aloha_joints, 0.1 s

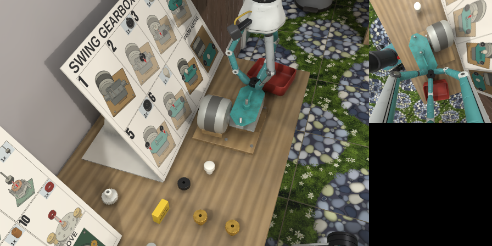R joints 122 59 -111 123 -79 85 -59, 406 -195 89, 0 -1 -100, 51 -86 0, 18, tips 0 -15 199, 14 8 199, -13 7 199. Torso joints 260. Camera 371 425 648, 21 -63 -75, -97 -24 -6
[2.125, 1.027, -1.931, 2.145, -1.379, 1.476, -1.034, 0.10, 0.000, -0.015, 0.199, 0.014, 0.008, 0.199, -0.013, 0.007, 0.199, 0.260]

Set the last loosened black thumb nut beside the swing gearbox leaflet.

[2.097, 1.030, -1.899, 2.140, -1.388, 1.490, -1.672, 0.02, 0.000, 0.002, 0.192, -0.007, -0.007, 0.189, 0.011, -0.001, 0.189, 0.261]
